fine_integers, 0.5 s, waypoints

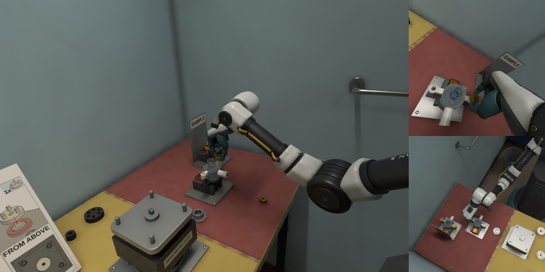R 634 -385 117, 0 0 -100, 97 -26 0, 10, tips 15 29 124, 15 63 126, 7 45 63, -10 43 56, -22 42 51. Base. Camera 232 261 526, 53 -75 -40, -83 -55 -7
63428,-38525,11739,24893,19155,91,1043,1541,2856,12408,1509,6333,12576,695,4464,6250,-985,4333,5554,-2180,4164,5051,0,0,0

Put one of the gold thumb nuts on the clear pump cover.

63448,-38471,11660,24880,19195,76,2361,1542,1919,12412,1512,7396,12523,644,4292,7128,-984,4072,6020,-2132,4006,5507,-10,56,0
